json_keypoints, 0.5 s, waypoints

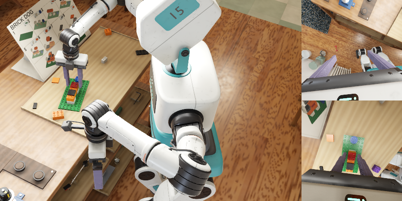R 456 -289 68, 0 0 -100, -98 21 0, 46. L 337 283 268, 0 0 -100, 0 -100 0, 128. Base. Camera 300 973 1338, -10 -67 -74, -99 8 7
{"right": {"points": [456.0, -289.0, 187.7, 488.4, -296.0, 67.8, 424.3, -282.2, 67.6]}, "left": {"points": [337.0, 283.3, 388.5, 337.0, 209.3, 268.5, 337.0, 357.3, 268.5]}, "base": [0.0, 0.0, 0.000]}

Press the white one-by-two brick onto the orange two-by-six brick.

{"right": {"points": [437.8, -317.4, 214.5, 470.8, -321.2, 94.6, 405.6, -313.8, 94.4]}, "left": {"points": [337.0, 283.2, 388.5, 337.1, 209.2, 268.5, 337.0, 357.2, 268.4]}, "base": [-0.1, -0.1, 0.000]}
